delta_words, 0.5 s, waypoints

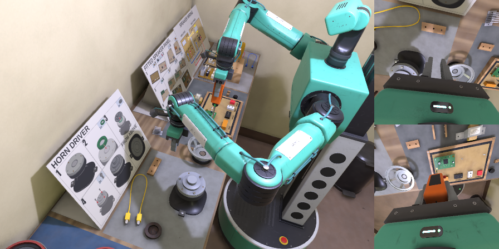R 222 720 1028, 0 100 0, 31 0 95, 42. L 52 808 766, -1 100 0, 31 0 95, 21. Base. Camera 950, 8 67 74, 99 -12 0

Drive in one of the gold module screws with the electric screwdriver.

R left 1 down 13 away 2 tipleft 1 close 10 L right 0
